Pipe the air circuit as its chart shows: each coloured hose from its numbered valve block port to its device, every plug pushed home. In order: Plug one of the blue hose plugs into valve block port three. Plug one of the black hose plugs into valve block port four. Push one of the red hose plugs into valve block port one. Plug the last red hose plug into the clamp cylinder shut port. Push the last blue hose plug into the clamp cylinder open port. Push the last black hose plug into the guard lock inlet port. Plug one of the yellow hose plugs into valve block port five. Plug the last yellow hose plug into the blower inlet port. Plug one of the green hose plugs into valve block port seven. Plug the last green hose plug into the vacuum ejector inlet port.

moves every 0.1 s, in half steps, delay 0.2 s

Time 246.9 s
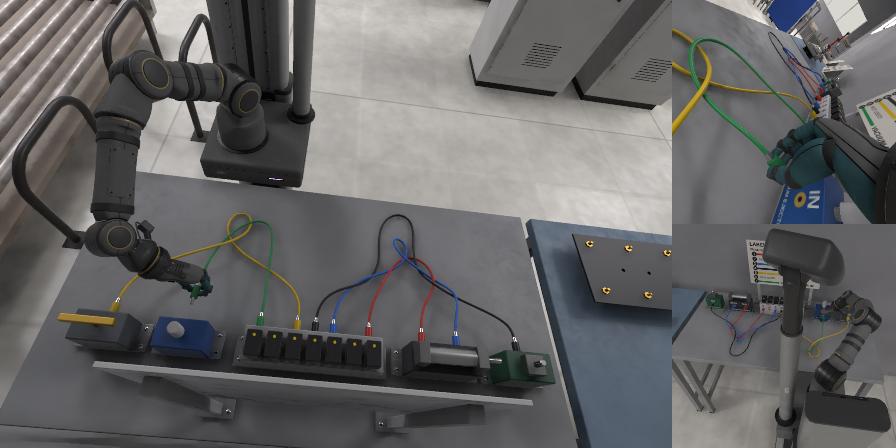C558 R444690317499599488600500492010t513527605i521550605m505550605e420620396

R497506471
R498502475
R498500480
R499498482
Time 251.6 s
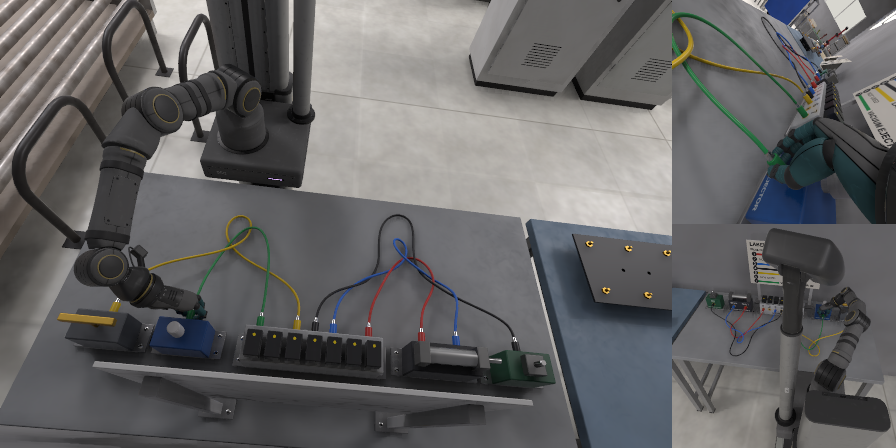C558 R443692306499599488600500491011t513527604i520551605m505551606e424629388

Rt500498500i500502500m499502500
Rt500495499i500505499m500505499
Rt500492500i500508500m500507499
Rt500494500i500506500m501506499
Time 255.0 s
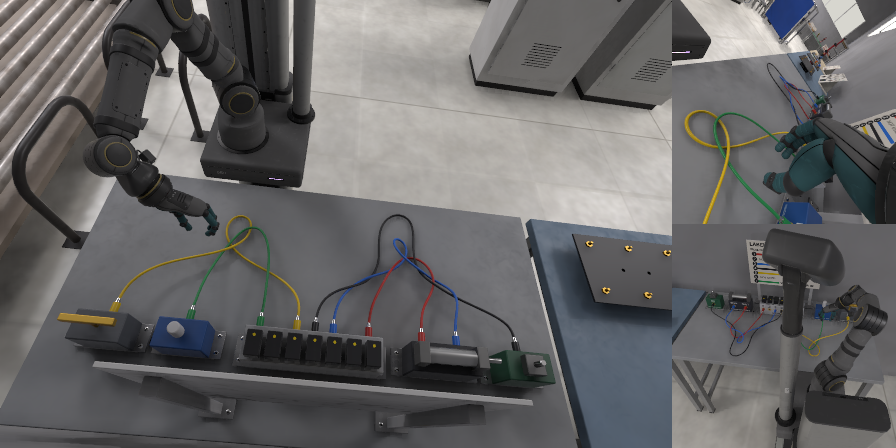C558 R446666344499599488600500491029t513518604i520560605m506561605e430595423

done
